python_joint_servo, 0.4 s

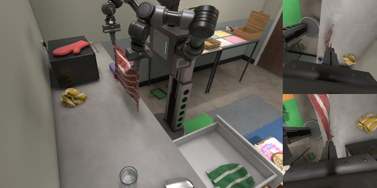R joints 145 16 -119 104 -50 48 96, 460 -82 1292, -1 17 -98, 100 0 0, 2. L joints 149 40 -127 106 -75 47 60, 460 308 1293, 0 -17 -99, 100 0 0, 2. Torso joints 807. Camera 766 1016 1739, -33 -70 -63, -90 43 0
right.servo_j([2.532, 0.275, -2.077, 1.823, -0.881, 0.840, 1.683])
right.gripper.move(0.002)
left.servo_j([2.605, 0.704, -2.217, 1.843, -1.309, 0.827, 1.049])
left.gripper.move(0.002)
torso.move(0.807)

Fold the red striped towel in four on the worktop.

right.servo_j([2.532, 0.275, -2.077, 1.823, -0.881, 0.840, 1.682])
right.gripper.move(0.001)
left.servo_j([2.604, 0.704, -2.216, 1.843, -1.308, 0.827, 1.047])
left.gripper.move(0.000)
